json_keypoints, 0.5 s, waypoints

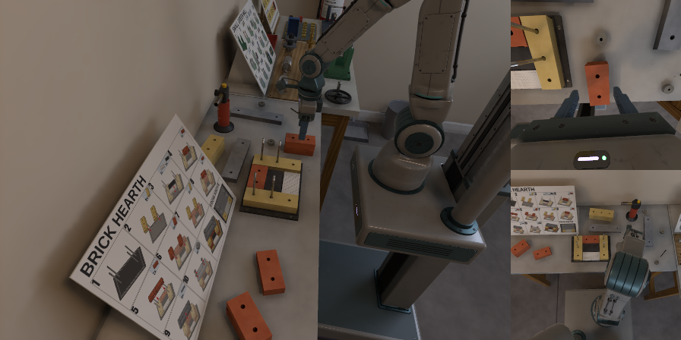R 354 -107 91, 0 1 -100, 6 -100 -1, 65. Base. Camera 397 753 683, 8 -73 -68, -98 -17 6
{"arm": {"points": [354.4, -107.4, 211.1, 351.8, -64.1, 91.4, 356.9, -149.2, 90.9]}, "base": [0.0, 0.0, 0.000]}

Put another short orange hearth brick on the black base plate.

{"arm": {"points": [352.5, -112.4, 166.3, 349.5, -69.5, 46.4, 354.9, -154.6, 46.2]}}
